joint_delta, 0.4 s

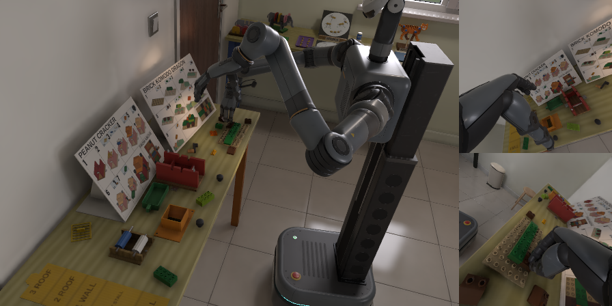R joints 27 61 -36 95 97 -63 -58, 538 -255 40, 1 1 -100, 20 98 1, 0, tips 15 39 123, 24 48 123, 6 50 124, -13 41 61. L joints 51 74 -17 124 72 -98 51, 539 248 424, 0 0 -100, -100 0 0, 96, tips 17 13 122, 29 -106 123, 6 -107 125, -18 -107 121. Torso joints 656. Camera 425 1286 977, 5 -81 -59, -99 -12 7

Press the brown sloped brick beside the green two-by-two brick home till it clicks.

R505517491512509502508500t501504499i500502502m500499499r500500499 L503500500499501498500500 T498
